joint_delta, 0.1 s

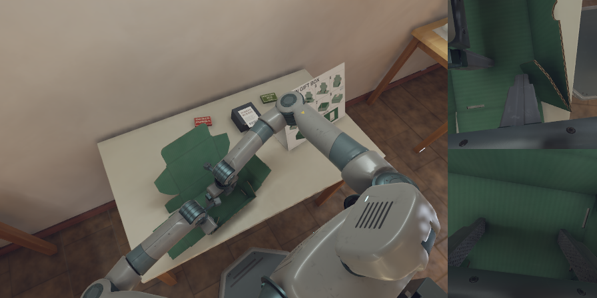R joints 78 17 -113 107 68 -70 95, 484 -20 15, 4 0 -100, 4 -100 0, 120. L joints 54 41 -86 125 58 -73 -4, 421 85 37, 1 -30 -95, -100 -4 0, 0. Torso joints 769. Base. Camera 159 279 1149, 38 -35 -85, -62 -78 4

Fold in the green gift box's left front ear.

R491499493493486506502501 L492577534478528561488500 T499 B500500500
